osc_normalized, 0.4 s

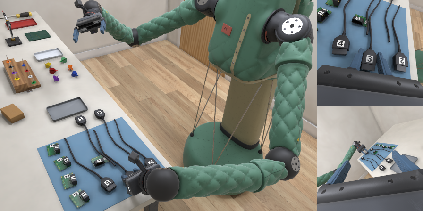R 753 -279 266, 52 84 -15, 77 -54 -33, 110. L 904 260 19, -1 -78 -62, -100 1 0, 35. Camera 1215 771 769, -50 -61 -61, -79 61 4

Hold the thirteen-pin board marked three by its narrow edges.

[0.140, 0.285, -0.140, -0.126, -0.008, 0.104, -0.83, 0.008, 0.001, 0.349, -0.061, 0.113, 0.108, 0.53]
